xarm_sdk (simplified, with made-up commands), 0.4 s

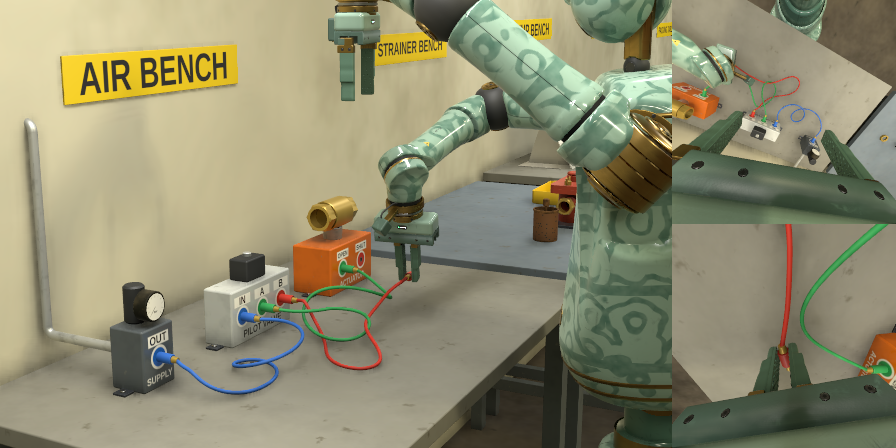R 444 -224 944, -1 -21 -98, 100 -8 1, 14. L 482 -3 1303, 0 0 -100, 0 100 0, 110. Base. Camera 74 1523 1434, 27 -94 -22, -96 -28 -1
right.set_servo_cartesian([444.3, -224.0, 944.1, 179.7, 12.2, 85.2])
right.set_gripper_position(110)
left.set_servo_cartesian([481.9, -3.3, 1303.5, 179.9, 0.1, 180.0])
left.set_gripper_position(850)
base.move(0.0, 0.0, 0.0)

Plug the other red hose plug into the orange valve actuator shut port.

right.set_servo_cartesian([442.6, -275.3, 954.4, 180.1, 14.1, 102.2])
right.set_gripper_position(3)
left.set_servo_cartesian([481.8, -3.3, 1303.5, 179.9, 0.1, 180.0])
base.move(0.0, -0.1, 0.0)
